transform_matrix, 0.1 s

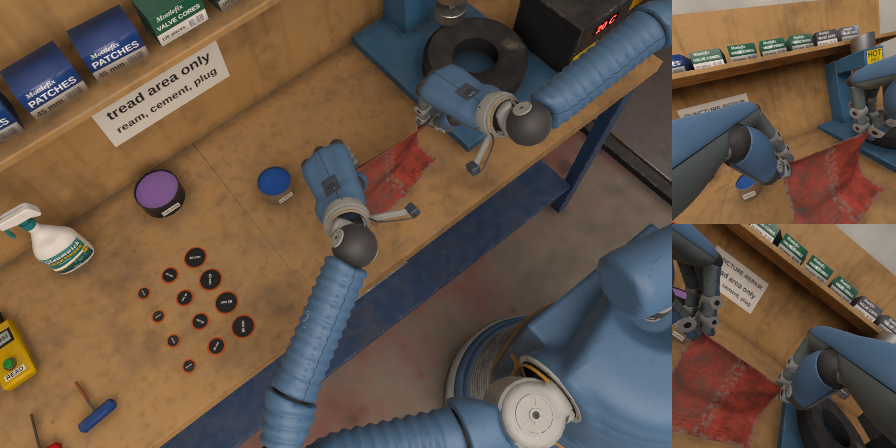R 628 2 1066, 39 -2 -92, 92 6 39, 0, tips 20 64 198, 37 76 198, 7 80 198, -22 81 194. L 631 223 1065, 34 -39 -85, -91 7 -40, 0, tips 26 -63 199, 38 -84 201, 7 -83 198, -22 -81 194. Camera 55 566 2170, 40 -19 -90, -60 -80 -9
right matrix: -0.051 0.920 0.387 0.628 0.998 0.064 -0.020 0.002 -0.043 0.385 -0.922 1.066; gripper: 0.000; thumb: 0.020 0.064 0.198; index: 0.037 0.076 0.198; middle: 0.007 0.080 0.198; ring: -0.022 0.081 0.194
left matrix: -0.220 -0.914 0.342 0.631 -0.916 0.074 -0.393 0.223 0.334 -0.400 -0.853 1.065; gripper: 0.000; thumb: 0.026 -0.063 0.199; index: 0.038 -0.084 0.201; middle: 0.007 -0.083 0.198; ring: -0.022 -0.081 0.194

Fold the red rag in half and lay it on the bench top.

right matrix: -0.043 0.924 0.380 0.672 0.998 0.055 -0.020 0.001 -0.039 0.378 -0.925 1.035; thumb: 0.029 0.089 0.189; index: 0.036 0.066 0.194; middle: 0.008 0.075 0.197
left matrix: -0.238 -0.910 0.338 0.674 -0.914 0.092 -0.394 0.223 0.328 -0.403 -0.854 1.034; thumb: 0.029 -0.090 0.189; index: 0.036 -0.066 0.194; middle: 0.007 -0.079 0.196
